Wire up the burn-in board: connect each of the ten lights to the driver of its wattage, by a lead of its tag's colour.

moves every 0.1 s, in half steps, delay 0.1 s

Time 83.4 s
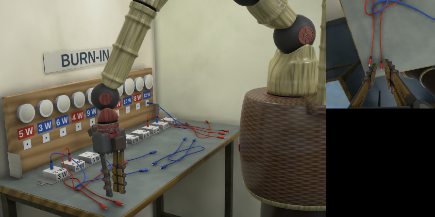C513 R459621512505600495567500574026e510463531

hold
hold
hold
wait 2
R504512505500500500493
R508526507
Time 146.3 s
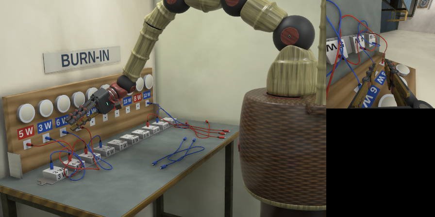C513 R415591598436553444483419443026e516470606

R611506485571444475500
R611518492572442480500
R612524495569438486500
R614528496565432490500
R613530498559426491500
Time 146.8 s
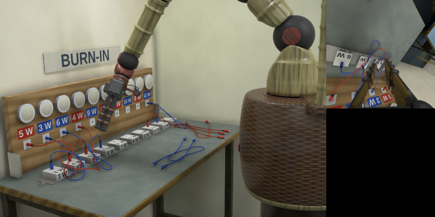C513 R444596595471589464515467407026e523450594

R610530499552422492500
R610532499545418493500
R610534499541416493500
R609542500533418493500
R606548501524424493500
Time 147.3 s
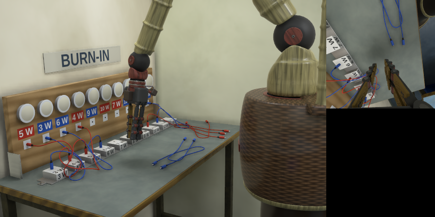C513 R472605595492599488575498433026e526444586

R595556502516444495500
R576560503509468496500
R549554502504486497500
R527544501
R511526501
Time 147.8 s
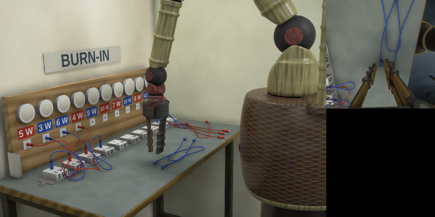C513 R489619595497600493590500457026e524451588

R504512500
hold
hold
hold
hold
hold
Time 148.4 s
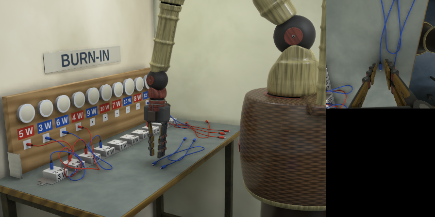C513 R489621595497600494590500456026e523452588

hold
R501498503
hold
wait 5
R502510496500500500493
R502524496
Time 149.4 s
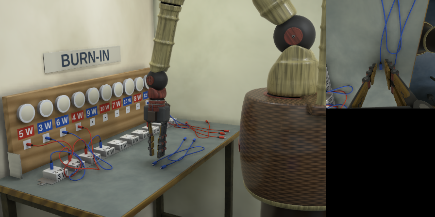C513 R489622596497600494590500456026e523453588

R502532496
R501528498
R501518498
R503510499
R502500501501500503500
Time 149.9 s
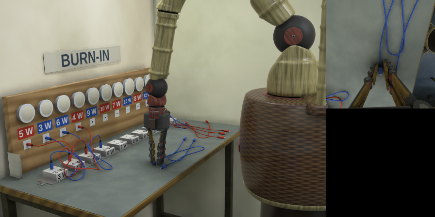C513 R489628595498600494590499456019e520459589

hold
R500502500500500500481
R500502500500500500500
hold
R502502501
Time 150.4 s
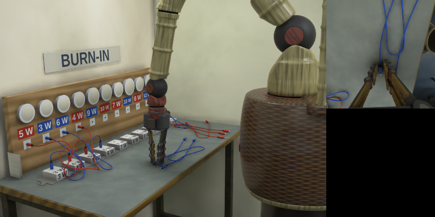C513 R489629595498600494590500456019e520459589

hold
hold
hold
hold
hold
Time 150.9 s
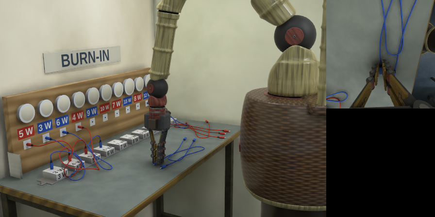C513 R490629595498600494590499456010e519459589

hold
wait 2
R499486502
R502466501500500500500
R505432503499498497500
R502406513500494496500
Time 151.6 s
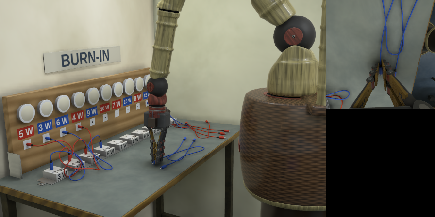C513 R489626595497600494590500456010e521457588

R490396540502482488500
R480402569505472478500
R469428595513466468500
R464456608519464460500
R465480611530462457500
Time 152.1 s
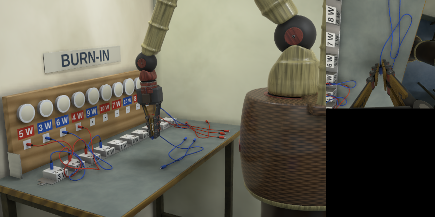C513 R485603609515599500596486476010e524446590

R465488611543460460500
R467494605557458467500
R469494602568456476500
R474496597574454490500
R478496590576452503500
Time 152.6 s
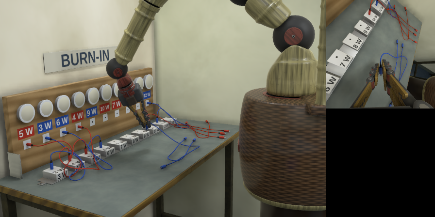C513 R477602634535584541593463496010e514459586

R481498581571452516500
R483500573566452525500
R487502570560452533500
R489506569551450539500
R490508572544448545500
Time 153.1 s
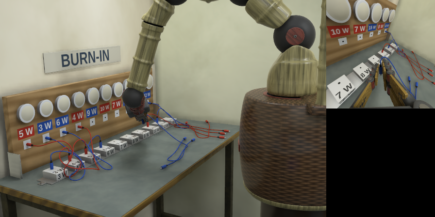C513 R472602655500546589595473514010e511473584

R489512578538448548500
R487520582529454543500
R485532581518468530500
R486538567510480519500
R490538543
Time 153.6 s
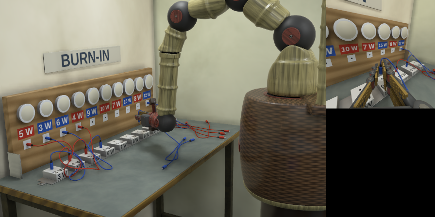C513 R468608678454510588589498546010e519500608

R497532519
R498518504
R500506500
hold
hold
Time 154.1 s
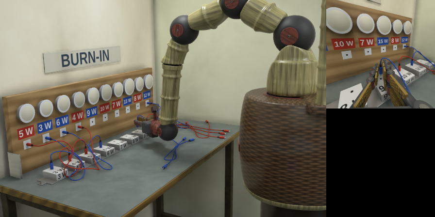C513 R467615682452508587587500549010e519506610

hold
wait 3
R502496496
hold
hold
hold
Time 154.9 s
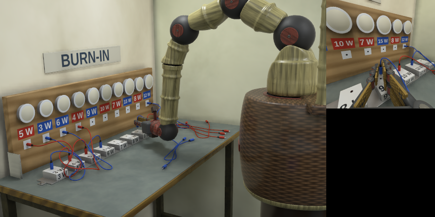C513 R467615682452508587587500549010e519506610

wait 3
R500500496501500498500
R500504496502500496500
R500508496
R499508497
R501508498
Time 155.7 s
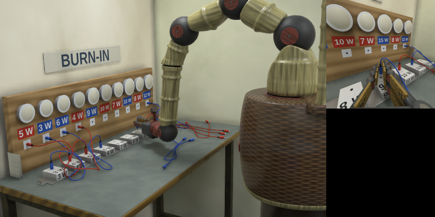C513 R466617681452509587587498549010e519508610

R502508496
R504508497
R505510496499500497500
R505518496497500496500
R506526494
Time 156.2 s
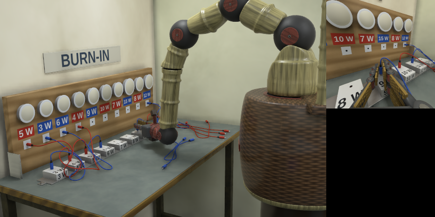C513 R466619681452508587587498549010e519511610

R507526492495498497500
R508522493
R508524493
hold
hold
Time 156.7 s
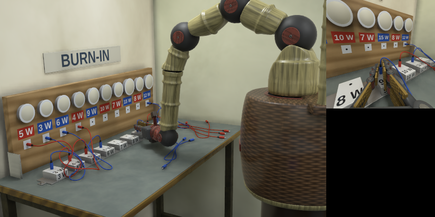C513 R467620681451507587587498549010e519513610

R505508496495500497500
R504494497496500498500
R504490497
hold
hold
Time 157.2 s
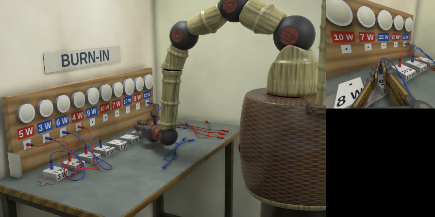C513 R466620681451509587587498549010e519510610

hold
hold
R502492496502500501510
R502494496
hold
hold
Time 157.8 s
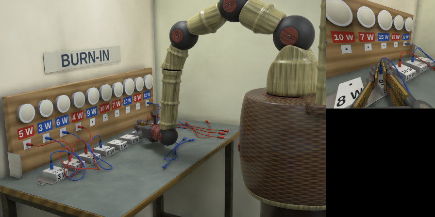C513 R466620681451509587587498549010e519511610

hold
R502498496
hold
hold
hold
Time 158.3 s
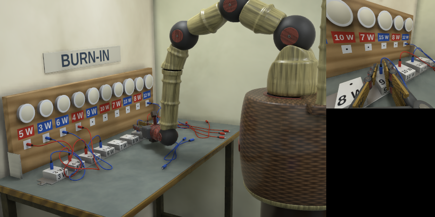C513 R467620681451508587587498549020e519511610

hold
R509494487
R518492471
R530484446495504502500
R536470431489512503506
R530442437475528512500
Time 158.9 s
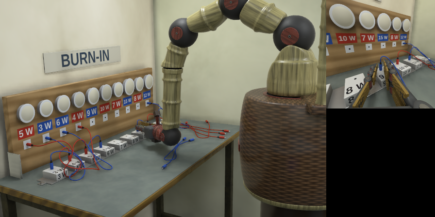C513 R472617672454511588589501546020e517505604

R521422452461544522500
R518416471452560533500
R527434480451568539500
R536458488453572545500
R541476495458574548500
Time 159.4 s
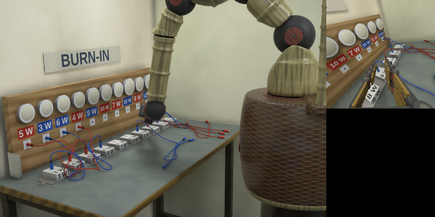C513 R478602664488535593595532500026e515479591

R546488503464576549500
R547496505469578549500
R548498508475578550500
R545498509480580548500
R548500508485580549500
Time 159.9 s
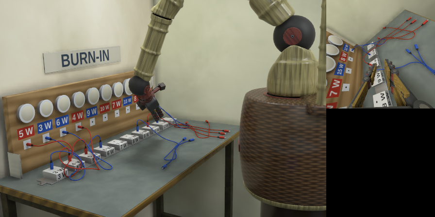C513 R490601665526564572545558432026e520464594

R550502509487580548500
R553500508493582546500
R551500507497584544500
R551500507499584543500
R551502507503584540500
